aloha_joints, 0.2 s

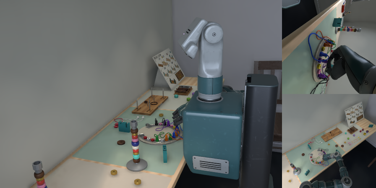R joints 112 127 -119 94 135 -65 -148, 304 -528 47, 75 -9 -66, 11 99 -1, 0, tips 18 39 107, 19 50 108, 7 45 63, -10 44 55, -22 42 51. Torso joints 625. Base. Camera -61 842 699, 35 -88 -32, -93 -35 -6
[1.948, 2.208, -2.068, 1.645, 2.361, -1.135, -2.591, 0.00, 0.018, 0.039, 0.107, 0.019, 0.050, 0.108, 0.007, 0.045, 0.063, -0.010, 0.044, 0.055, -0.022, 0.042, 0.051, 0.625, 0.000, 0.000, 0.000]

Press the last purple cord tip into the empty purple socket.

[1.953, 2.207, -2.082, 1.638, 2.360, -1.132, -2.597, 0.00, 0.021, 0.060, 0.093, 0.024, 0.031, 0.092, 0.007, 0.045, 0.063, -0.011, 0.044, 0.055, -0.022, 0.042, 0.051, 0.624, 0.000, 0.000, 0.000]
